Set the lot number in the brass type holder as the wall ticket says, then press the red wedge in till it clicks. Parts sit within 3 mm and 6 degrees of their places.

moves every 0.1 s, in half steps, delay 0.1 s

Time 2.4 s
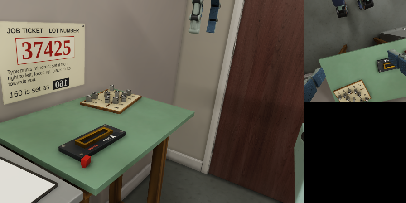C520 R537513432501600499451500413138e605434378

hold
B503498500
B510493500
B519486500
B529479500
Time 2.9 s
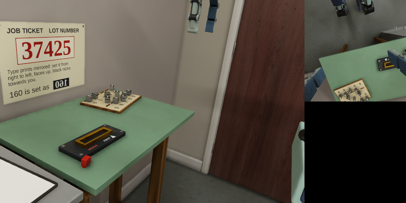C520 R535513436500600500451500413138e603434382

B537473500
B542469500
B544468501
B544467501
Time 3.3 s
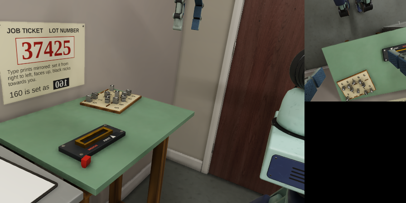C520 R527513453501600500451500413138e596434397

B543468500
B540471500
B534476500
B526481500
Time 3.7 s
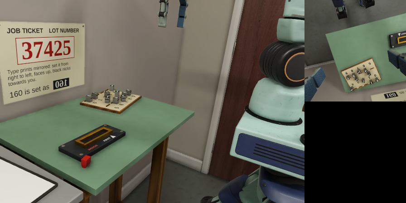C520 R517513475501600499451500413138e586434418

B517487500
B507495500
hold
hold
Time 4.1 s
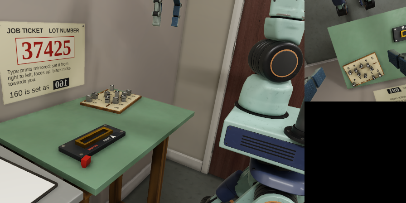C520 R514513481501600499451500413138e582434427

hold
hold
hold
R495508503500498500460
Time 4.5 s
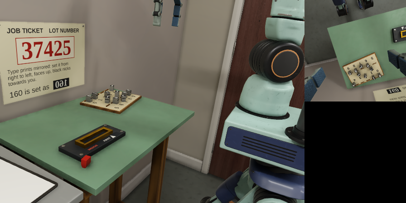C520 R514513481501600500451500413138e582434427

R489520507502492501460
R475546517502484501460
R462570525500474500460
R451590532500468500460
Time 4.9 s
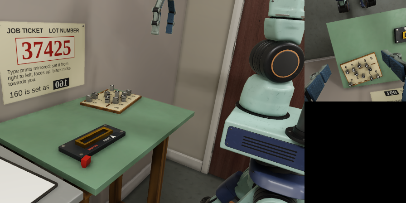C520 R510520484500600500459500409111e578435427

R446598535500464500460
R446600535502464501460
R444600534501464503460
R446598535501464503472
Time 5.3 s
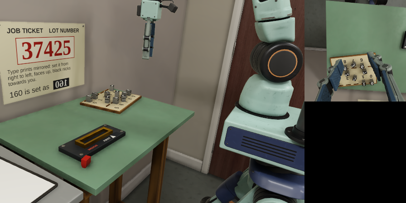C520 R499541491501600500485500401052e556440430

R446598535501464503500
R446598535501464503500
R444598534501464503500
R447590531501466503500e439556538
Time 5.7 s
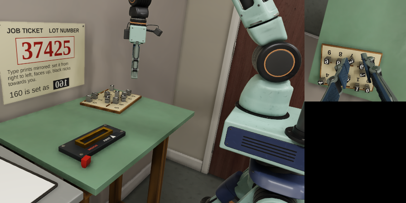C520 R487563499501600499512499401032e538450439

R455578527501470503500
R468554519501478503500
R484526509501490503500
R493508502501496503500
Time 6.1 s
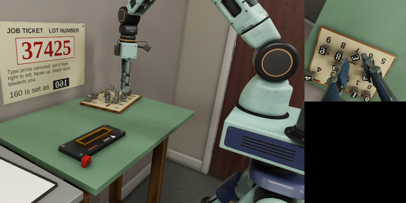C520 R479579504501600499532499405032e526462447

hold
hold
hold
hold
R501510498500498500500
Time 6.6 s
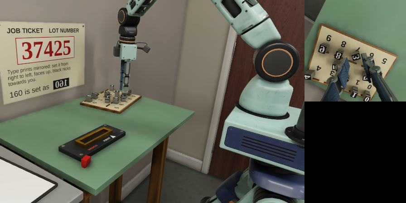C520 R478579504500600500532500405032e526462447

R501522496
R501528496
R501528498
R500524500
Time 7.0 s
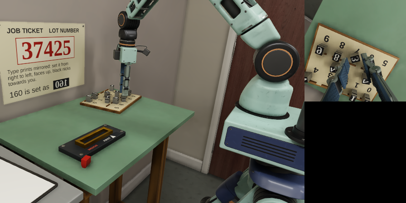C520 R479583503500600500533500406032e525463448

R500518500
R500508500502498501500
hold
hold
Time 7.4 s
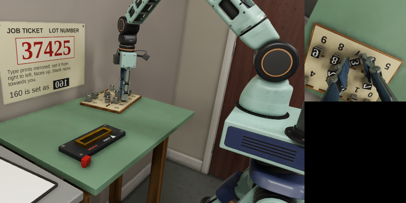C520 R479587503500600500534500406032e524465449

R500500500500500500479
hold
hold
hold
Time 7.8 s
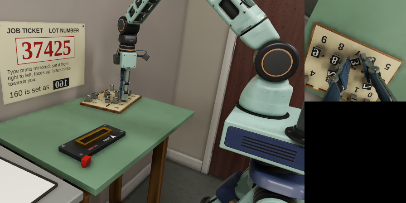C520 R479587503500600500534501406024e524465449

hold
hold
hold
hold
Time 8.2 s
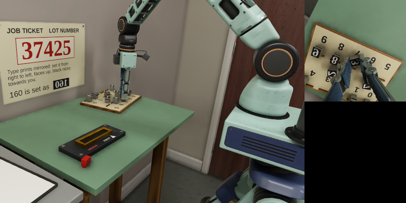C520 R479587503500600500534501406020e524465449

R500490500
R500478500
R500462500
R499450497
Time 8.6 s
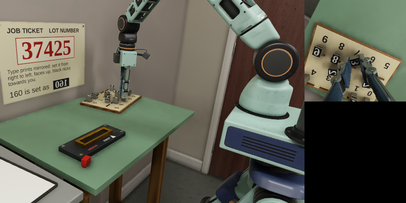C520 R479584503500600500534500406020e525464448

R499458491499498497500
R497472478499494497500
R495488447500488500500
R491494413500480500500e512474451
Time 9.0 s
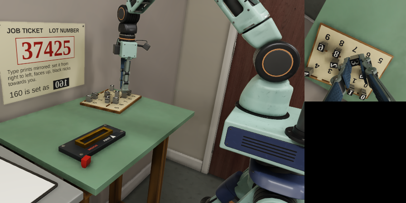C520 R478576501501600500536500407020e528460445

R490498391500472500500
R488500384500470500500
R489500382498470499500
R489500382499470497500
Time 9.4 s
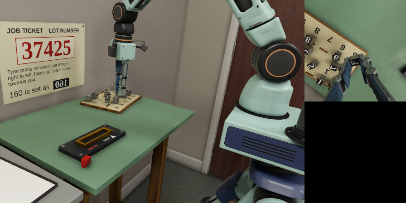C520 R476575479500600501553501415020e532453434

R488500380500470500500
R488502378498470499500
R490502380498470499500e509492454
R489506382498472499500
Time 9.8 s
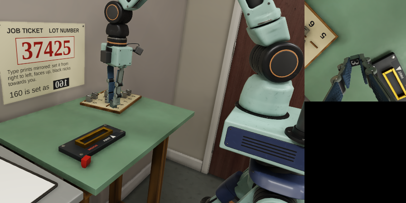C520 R474576452500600501571500430020e536450425

R489508389500474500500
R490510404500476500500
R495508435498482499500
R497504465497492501500
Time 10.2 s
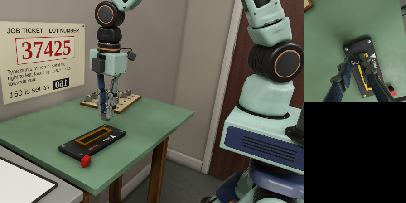C520 R472577428501600501584500446020e537449416

R498500487497496501500
hold
hold
R503508503500502500500
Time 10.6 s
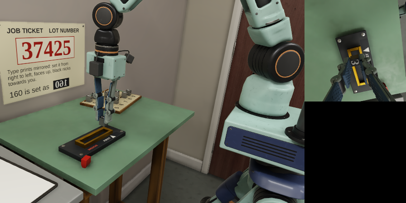C520 R472578424500600500586500450020e536449415

R506516502
R504520501
R500518500
R500518500
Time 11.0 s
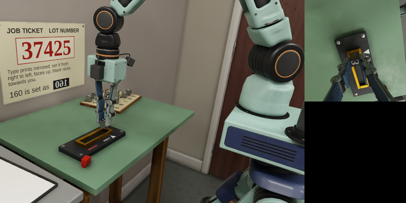C520 R473581424500600500586500449020e535450415

R500516500
R500512500
R501510503
R501508503
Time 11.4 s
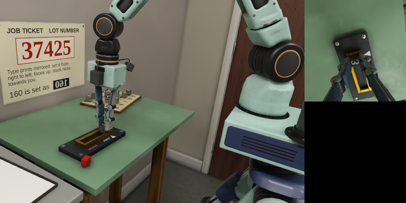C520 R473584424500600500586500449020e533452415

hold
R500502500
hold
hold
R500502500500500500511
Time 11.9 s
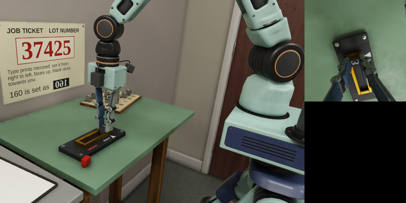C520 R473585424500600500586500449020e533452415

hold
hold
hold
R499496502
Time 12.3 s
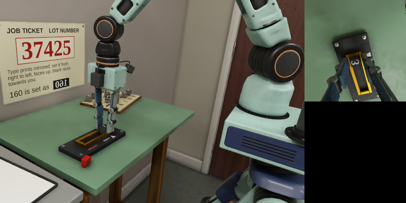C520 R473586424500600500586500449031e533452415

R499490502
R500480500
R500468500
R501466504500502500500
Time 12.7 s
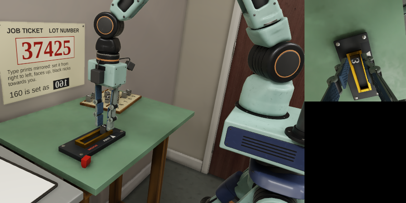C520 R473582424500600500586500449031e534451415

R499474515500506500500
R495486540501518498500
R489494576500536500500e485510514
R486500605500550500500
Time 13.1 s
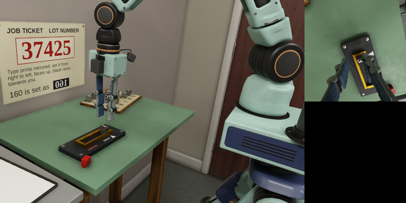C520 R472577431500600500580500440031e536449416

R483500619500556500500
R482502627500558500500
R482502627500558500500
R484502630500560500500
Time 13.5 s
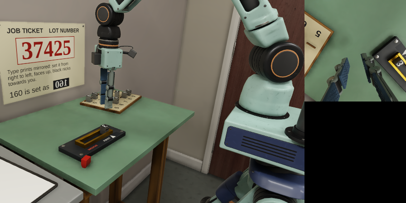C520 R468578457501600500548499412031e530454423

R484504630502560501500
R484508621502558501500e460546543
R484510611502554501500e462550544
R488508587501540503500e475540538
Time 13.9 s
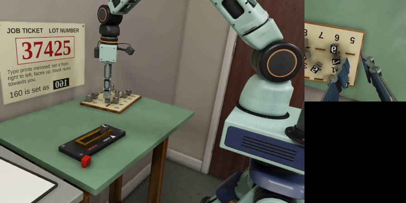C520 R464579485501600500504500400031e521463434

R495506553501524503500e485524525
R497502522502510501500
R498500506
hold
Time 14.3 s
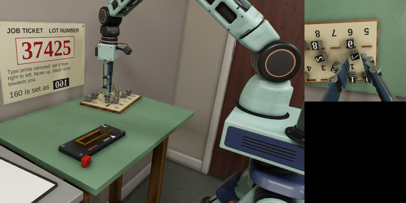C520 R462580495501600500488500401031e517469440

hold
hold
hold
R498508499
R498518499499502502500
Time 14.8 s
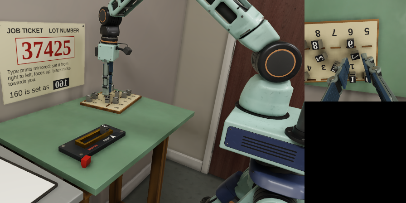C520 R462580495500600500488500401031e517469440

R498526499
R498526499500500500500
R499520497
R500514500
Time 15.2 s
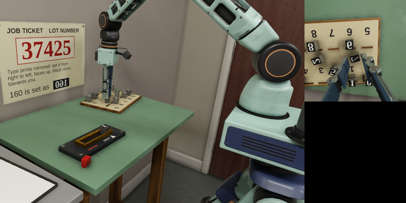C520 R462585495500600500487500401031e516471441

hold
hold
R500500500500500500479
hold
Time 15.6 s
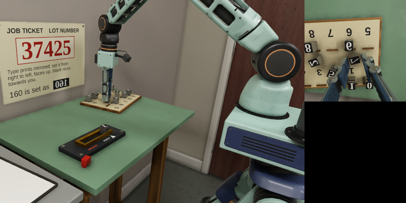C520 R462587495500600500488500401031e515472441

hold
hold
hold
hold
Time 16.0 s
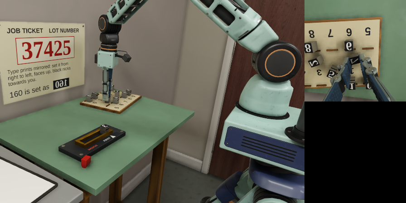C520 R462587495500600500488500401021e515472441

hold
hold
R500490500
R500478500
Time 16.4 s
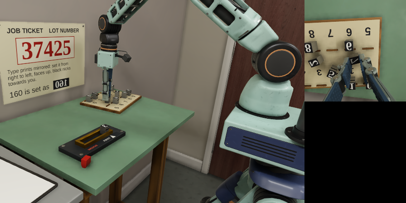C520 R462587495500600500488500401020e515472441

R500460500
R501450498
R501456490500496500500
R501472477500490500500
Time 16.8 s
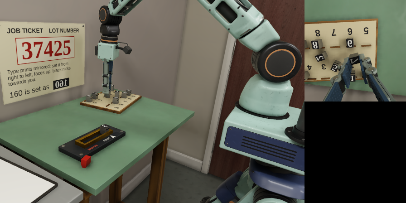C520 R462578495500600500488500401020e518468440

R503486448500478500500
R507496418500464500500
R509500398501456498500
R511500387499452497500e525466450
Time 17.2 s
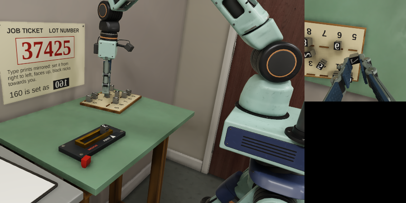C520 R464575478500600501513501401020e524460432

R511500386498450499500e527468450
R511498387500450500500
R511498386500450500500
R511500387499450497500
